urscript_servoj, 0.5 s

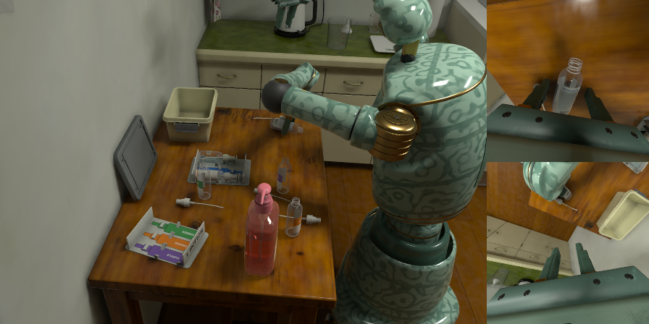R joints 157 17 -108 77 -102 123 -138, 555 -115 1138, 22 -13 -97, 52 86 0, 31. L joints 111 -2 -104 92 -127 93 -109, 495 -75 783, 21 1 -98, -5 100 0, 68. Torso joints 166. Base. Camera 72 1184 1618, 34 -72 -60, -90 -44 1
servoj([2.7319, 0.3031, -1.8851, 1.3389, -1.7845, 2.1407, -2.4056]) # right
rq_move(184) # right
servoj([1.9352, -0.0311, -1.8070, 1.6079, -2.2166, 1.6239, -1.9078]) # left
rq_move(98) # left
set_torso([0.166])
set_base([0.000, 0.000, 0.0000])

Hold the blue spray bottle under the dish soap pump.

servoj([1.9281, -0.0314, -1.8120, 1.6069, -2.2224, 1.6166, -1.9038]) # left
set_base([0.000, 0.000, -0.0002])
